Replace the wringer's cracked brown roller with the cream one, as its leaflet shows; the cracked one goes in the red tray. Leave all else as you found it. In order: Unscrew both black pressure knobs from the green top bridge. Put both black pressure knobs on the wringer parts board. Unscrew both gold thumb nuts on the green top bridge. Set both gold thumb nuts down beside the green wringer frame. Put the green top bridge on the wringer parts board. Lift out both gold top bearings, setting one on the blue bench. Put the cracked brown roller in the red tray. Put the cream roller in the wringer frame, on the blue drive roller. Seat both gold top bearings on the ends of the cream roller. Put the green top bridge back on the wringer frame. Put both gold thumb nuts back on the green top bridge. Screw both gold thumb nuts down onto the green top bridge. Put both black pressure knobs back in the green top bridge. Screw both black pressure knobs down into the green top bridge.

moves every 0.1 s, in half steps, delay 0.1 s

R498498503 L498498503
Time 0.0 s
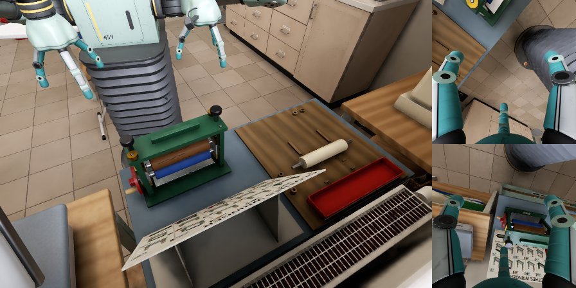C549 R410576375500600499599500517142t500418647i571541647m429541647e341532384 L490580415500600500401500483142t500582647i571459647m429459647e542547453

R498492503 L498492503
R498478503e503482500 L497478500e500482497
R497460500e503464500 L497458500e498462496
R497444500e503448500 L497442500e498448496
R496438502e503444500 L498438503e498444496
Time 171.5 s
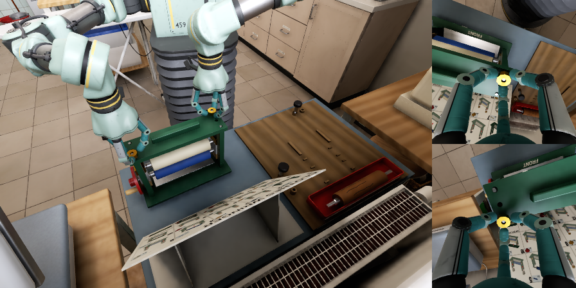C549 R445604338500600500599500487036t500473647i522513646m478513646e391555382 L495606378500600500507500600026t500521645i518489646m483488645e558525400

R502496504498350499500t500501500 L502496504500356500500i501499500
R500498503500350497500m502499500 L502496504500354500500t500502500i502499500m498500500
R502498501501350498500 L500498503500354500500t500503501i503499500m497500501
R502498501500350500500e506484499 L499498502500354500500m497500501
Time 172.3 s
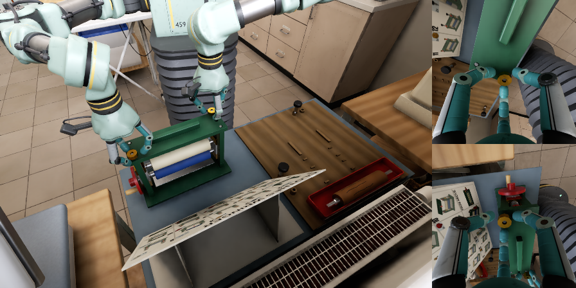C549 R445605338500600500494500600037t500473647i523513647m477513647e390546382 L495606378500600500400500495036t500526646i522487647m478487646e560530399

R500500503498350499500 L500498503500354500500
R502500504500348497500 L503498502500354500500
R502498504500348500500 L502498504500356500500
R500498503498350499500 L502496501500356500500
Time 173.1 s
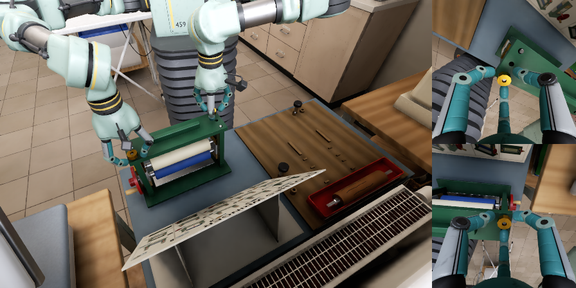C549 R445605338500600500403500475037t500473647i523513647m477513647e391539383 L495606378500600500519500402036t500526647i523487647m478487646e562538398

R502500501498350499500 L502496501500356500500e505540496
R500498503500376500500 L500498503500356500500
R500498503500422500500 L500498503500356500500
L500498503500380500500
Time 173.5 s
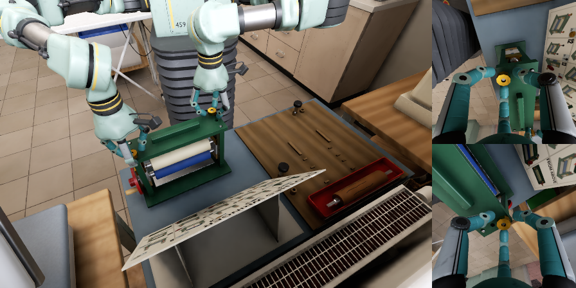C549 R445605338500600500451500413037t500473647i523513647m477513647e392537383 L495606378500600501586501449037t500526647i523487647m478487646e562544398

L500498503500426500500
hold
hold
hold
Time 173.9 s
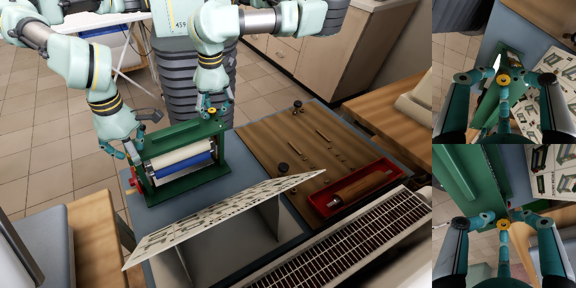C549 R445606338500600500459500409037t500473647i523513647m477513647e392537383 L495606378500600500599500490037t500526647i523487647m478487646e562547397

hold
Rt500505500i496498500m505497500 Lt500495500i496502500m503502500
Rt500510500i492496500m508495500 Lt500489500i490506500m509505500
Rt500506498i493496497m507496497 Lt500495498i494503498m505503498
Rt500503499i497498499m503498499 Lt500497500i498501500m502501500
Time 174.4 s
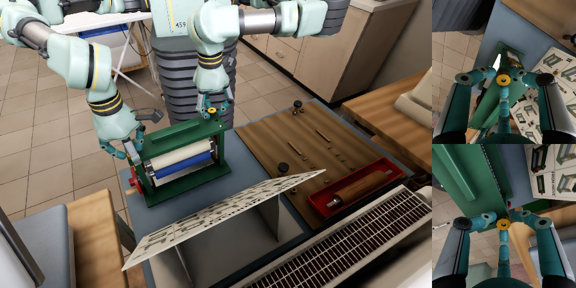C549 R445606338500600500459500409026t500480647i518511647m482510647e392537383 L495606378500600500599500490024t500519647i518490647m482490646e562547397

Rt500503499i498498499m504498499 Lt500497499i497502499m503501499
Rt500508498i493496498m509495497 Lt500490497i489507495m511506496
Rt500512496i487493494m514492493 Lt500485493i481511490m518510491
Rt500512495i486492493m515491492 Lt500484492i480512488m520511489
R502496504500508500500i487492493 L502496504500506500500
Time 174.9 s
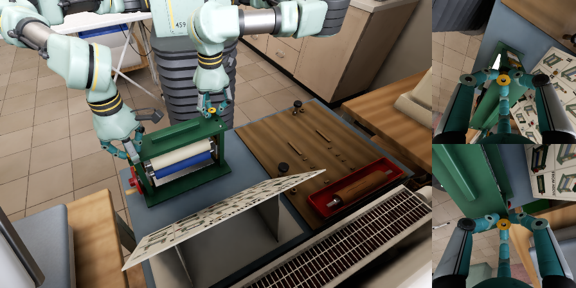C549 R445606338500600500459500409020t500482646i515509646m484510646e392537383 L495606378500600500599500490019t500517646i516491646m484492646e562547397

R502496504500548500500 L502496504500548500500
R502496504500596500500 L502496504500594500500
R502496504500632500500m513490492 L500496503500630500500m519509489
R502496504500646503500 L502496504500644500500
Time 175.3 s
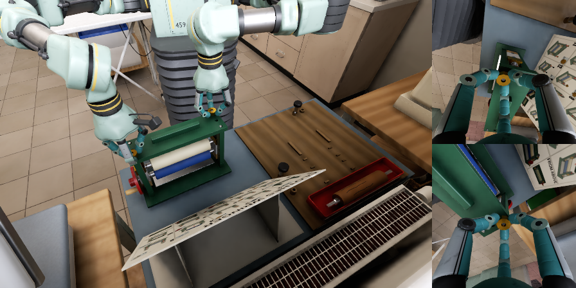C549 R445606338500600500424500435020t500482646i515509646m484510646e391538383 L495606378500600501586500449019t500516646i516491646m484492646e562543398

R502496504500650503500t500512494i486491492m515489491e504526495 L502496504499648502500
R502496504500652503500t500514493i484490490m517488490 L502496504499648502500
R502496504500652500500t500515492i482489488m519487488 L502496504499648502500
R502496504500652500500 L502496504498648499500
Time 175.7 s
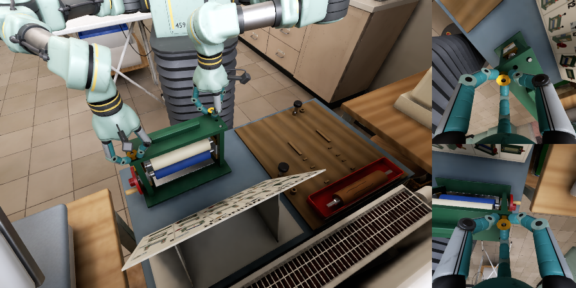C549 R445606338500600500402500517019t500483646i515509645m485510646e390542383 L494606378500600500517501401019t500516646i515491646m484492646e562538398

R503496502500652500500i482489489 L503496502498648499500
R503496502500652503500m518486489 L503496502500648500500
R503496502500652503500 L505496504500648500500
R503496502502650501500 L505496504500648500500
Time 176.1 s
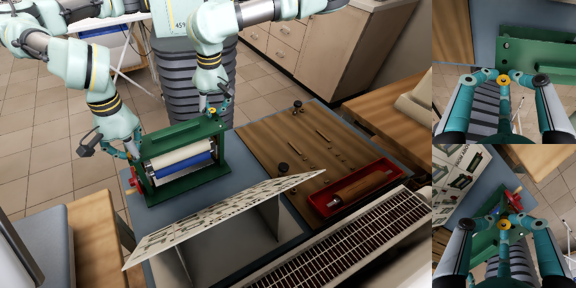C549 R445606338500600500452500587019t500483646i514509645m485510646e390545382 L494606378500600500436500423019t500516646i515491646m484492646e560533399

R503496502502650501500 L505496504499650502500
R503496502502652501500 L503496502500650500500m520508489
R503496502500652503500 L503496502500648500500
R503496502500652503500e509534495 L504496501500648500500
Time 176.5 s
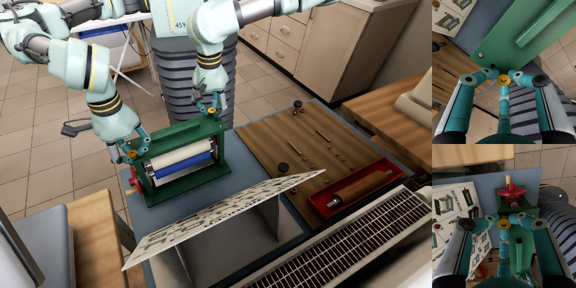C549 R445606338500600501537499593019t500483646i515509645m485510646e390549382 L494606379500600500400500500019t500517646i516491646m484492646e559529399

R503496502500652503500 L504496501500648500500
R503496502499652502500 L504496501500650500500
R502496501499652502500 L504496501499650502500
R502496501500650500500 L503496500499648502500
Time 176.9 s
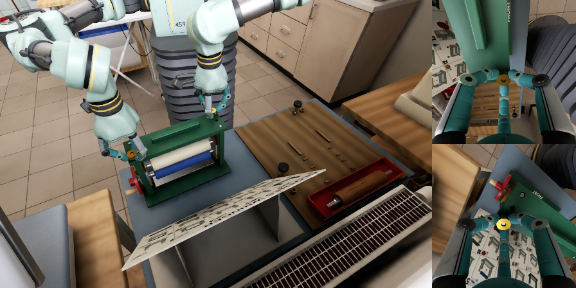C549 R445606338500600500596500530019t500482646i515508645m485510646e390554382 L495606379500600500436500577019t500517646i516491646m485492646e558526400

R502496501502650501500 L502496501500648500500
R502496501502650501500m517486489 L502496501500648500500
R502496501502652501500 L502496501500648500500
R500496503499644502500 L502496501500640500500
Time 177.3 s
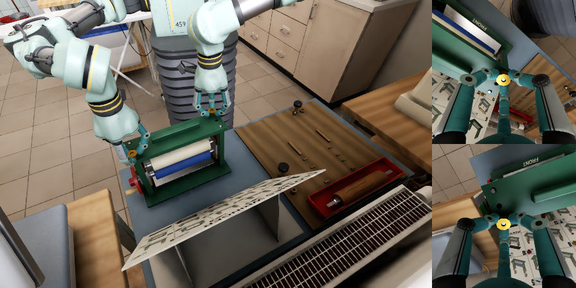C549 R445606338500600501584500445019t500482646i515508645m485509646e392559382 L495606379500600500517500599019t500517646i516491646m485492646e558524400

R500496503499602502500 L502496501500600500500
R500496503500554500500 L502496501500554500500
Rt500513494i484491491m514488491
Rt500511495i487492492m510489493
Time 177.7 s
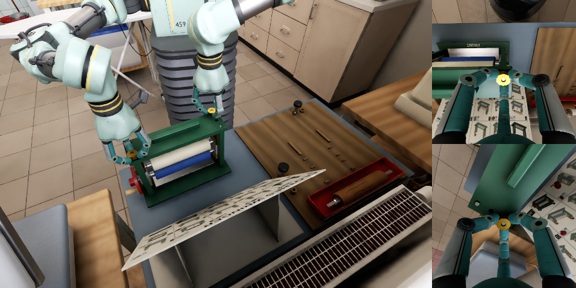C549 R445606338500600500551500414019t500482646i515508645m485509646e392562382 L495606378500600501557499582019t500517646i516491646m485492646e557523400

hold
Ri487492493
Rt500506498i494496497m506495497 Lt500492496i490506495m510504495
R500496503500494500500t500501500i500500501m501500500 L500496503500494500500t500499500i499500500m500500501
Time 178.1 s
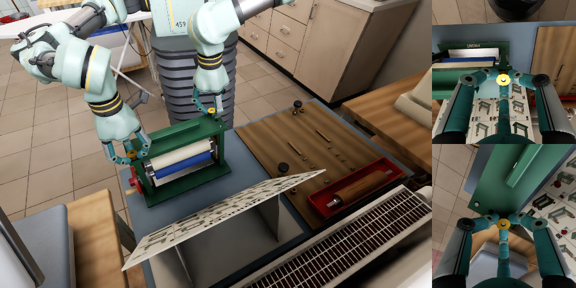C549 R445606338500600500551500414020t500482646i515508646m484509646e392562382 L495606378500600501558499582019t500517646i516491646m485491646e557523400

R500496503500468500500t500499500i501501500m499501500 L500496503500468500500t500502500i501499500m499499500
R500496503500422500500t500498500i502501500m498501500 L500496503500422500500t500503500i502499500m498499500
R500498503500382500500t500496499i503501499m497502499 L500498503500384500500t500503499i502498499m497499499
R500496503498360499500t500494500i506502500m495503500e498478499 L500498503500362500500t500506500i505497500m494497500
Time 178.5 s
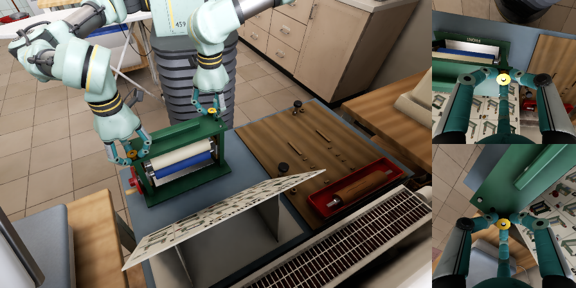C549 R445606338500600501578500438026t500479647i517510646m482510646e392559382 L495606378500600500525500597025t500521646i519490646m483490646e557523400

R500498503498354499500t500495500i506503500 L502498504500356500500t500506500
R502496504498352499500m497502500 L502498504500352500500
R503496502498350499500 L500498503500352500500i501499500
R503496502498350499500 L500498503500352500500
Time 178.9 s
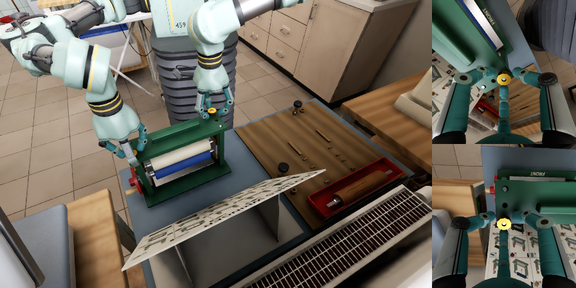C549 R445606338500600500598500519036t500474647i523513646m478513646e391555382 L495606378500600501444499583036t500526646i523487647m478487646e559526400

R500496503500350500500 L500498503500352500500
R500498503500352500500 L500498503498354499500
R500496503501352498500 L502498504498354499500
R500496503500352497500 L500498503500354500500
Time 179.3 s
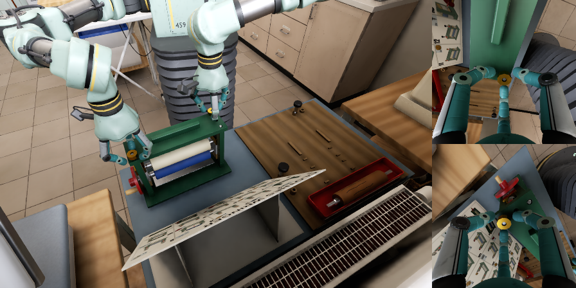C549 R445606338500600500548500588037t500474647i523513646m477513646e390549382 L495606378500600500401500511036t500527646i523487646m477487646e559529400

R500496503500350497500 L502498501500352500500
R500496503498350499500 L502498501500352500500
R502498501498350499500 L500498503500352500500
R503496502498352499500 L502498504500352500500
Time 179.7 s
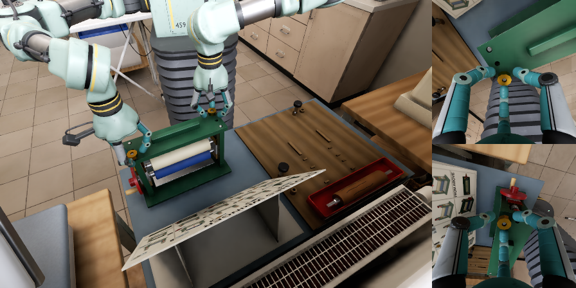C549 R445606338500600500463500593037t500474647i523513646m477513646e390545382 L495606378500600500427500431036t500527646i523487646m477487646e560532399

R502498504498352499500 L502498504500352500500
R502496504498352499500 L502498501500352500500
R500498503498350499500 L500498503500352500500
R500496503500350500500 L500498503500352500500
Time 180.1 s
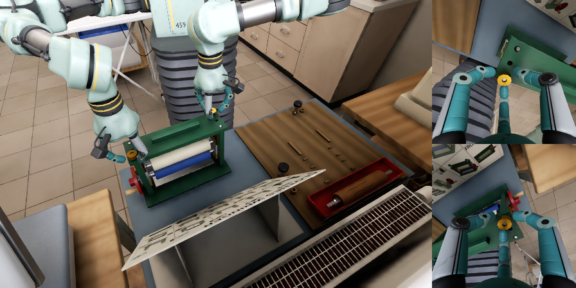C549 R445606338500600500405500532037t500474647i523513646m477513646e391541383 L495606378500600500505500400036t500527646i523487646m477487646e562536398

R500496503500350500500 L500496503500354500500
R502496501498350499500 L500498503500354500500
R500496503500352497500 L500498503500352500500e504542495
R500498503500352497500e507496498 L500498503500352500500
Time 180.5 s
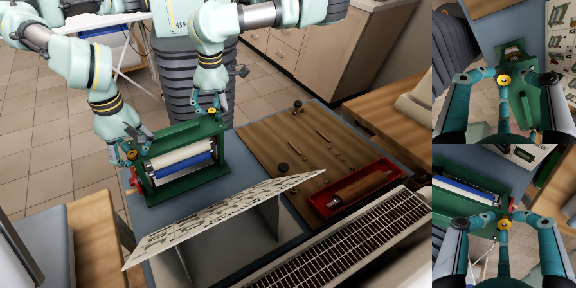C549 R445606338500600500415500447037t500474647i523513646m477513646e391538383 L495606379500600500579500439036t500527646i523487646m477487646e562542398

R500496503500378500500 L500498503500378500500
R500498503500424500500 L502498501500424500500
R500498503500466500500
R500498503
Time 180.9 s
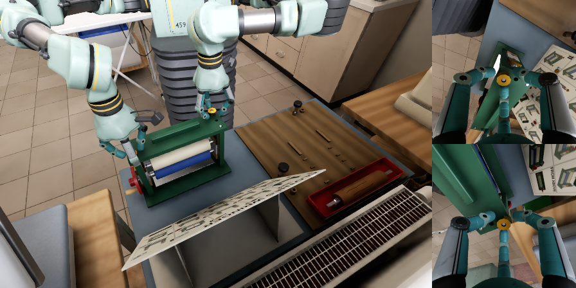C549 R445606338500600500455500411037t500474647i523513646m477513646e392537383 L495606378500600500599500489036t500527646i523487646m477487646e562546397

L500498503
hold
Rt500504500i497499500m503498500 Lt500496500i497502500m503501500
Rt500511500i491495500m510495500 Lt500489500i490505500m510505500
Ri491495500 Lt500497499i495503499m504502499
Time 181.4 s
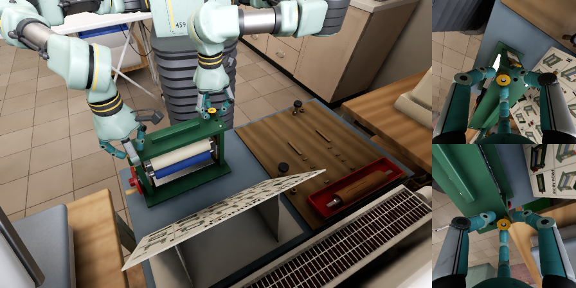C549 R445606338500600501456501410030t500478647i520512646m480511647e391537383 L495606378500600500599500490029t500522646i520489647m480489646e562546397

Rt500504498i495497498m505497498 Lt500498500i498501500m501501500
Rt500508495i491494494m511493493 Lt500499500i498501499m501501499
Rt500513493i486491491m517490490 Lt500492498i490506496m509506496
Rt500510495i489494494m513493493 Lt500487494i483510491m517510491
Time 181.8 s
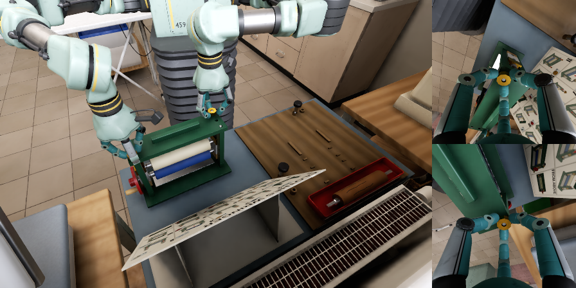C549 R445606338500600501455501410020t500482646i515508645m484509646e391537383 L495606378500600500599500490022t500518646i517491646m483490646e562546397

Ri490495495 Lt500487494i482510490m517510491
R503494502500508500500t500509496m512493494 L502496501500508500500t500491496i486507493m513507494
R502494501499548502500 L502496501500548500500
R502494501499596502500 L502496501500594500500
R502494501499632502500 L502496501500630500500t500490496i485508492m514508493
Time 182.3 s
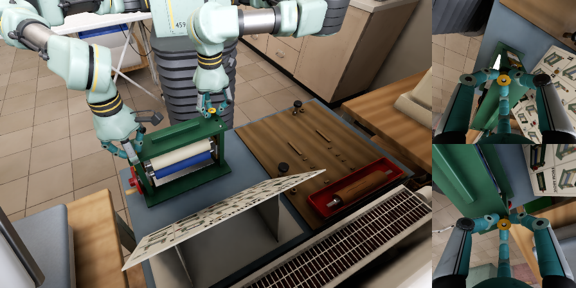C549 R445606338500600501443500418020t500482646i515509645m484509646e391538383 L495606378500600500597500475020t500517646i516491646m484491646e562545397

R502496501500646500500t500511495i488494494m514492492 L502496501500644500500t500491496i486508493m513507493
R502496501500650500500t500513494i486493493m516490491 L500496503500648500500t500489495i485509492m516508492
R502496501500652500500t500514493i484492491m518489489 L500496503499648502500t500488494i483511490m518509490
R502494501500652503500 L500496503499648502500t500486493i481512489m520510489
